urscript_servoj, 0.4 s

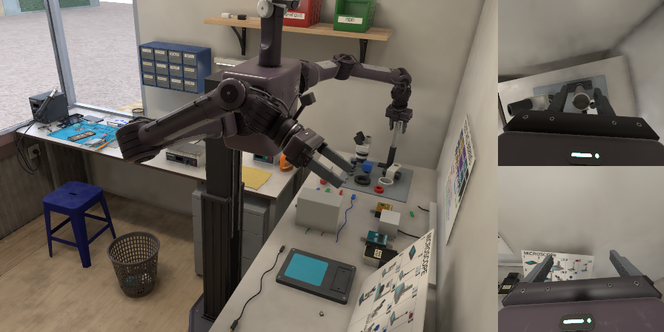R joints 102 129 -63 140 -57 2 -79, 399 -439 528, 90 -6 -42, 2 -98 20, 110. L joints 94 73 -110 45 -66 -3 -42, 445 750 214, 9 33 -94, 96 -28 -1, 50. Torso joints 830. Base. Camera 511 -1162 904, -36 81 -46, 91 42 3
servoj([1.7829, 2.2431, -1.0989, 2.4486, -0.9946, 0.0413, -1.3866]) # right
rq_move(0) # right
servoj([1.6394, 1.2672, -1.9206, 0.7887, -1.1445, -0.0530, -0.7273]) # left
rq_move(140) # left
set_torso([0.830])
set_base([0.000, 0.000, 0.0000])

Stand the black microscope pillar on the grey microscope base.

servoj([1.6385, 1.2754, -1.9181, 0.8021, -1.1371, -0.0586, -0.7221]) # left
rq_move(255) # left
